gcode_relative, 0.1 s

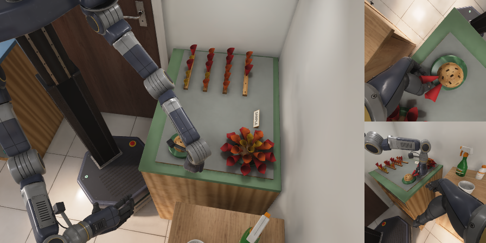R 501 -124 174, -55 42 -72, 52 85 10, 96, tips 15 -12 123, 21 106 124, 4 106 125, -13 107 122, -28 104 102. L 502 239 53, -46 63 -63, -20 62 76, 7, tips 16 -32 124, 16 -62 125, 7 -45 63, -10 -43 56, -22 -42 51. Base. Camera 899 -103 1066, -45 34 -83, 65 76 -5

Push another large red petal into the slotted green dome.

T2 G91 G1 X0.0 Y0.0 Z0.0 A0.0 B0.0 C0.0 S0.0
T2 M100 (thumb) -1.6 2.1 1.1
T2 M100 (index) -1.1 -2.0 1.4
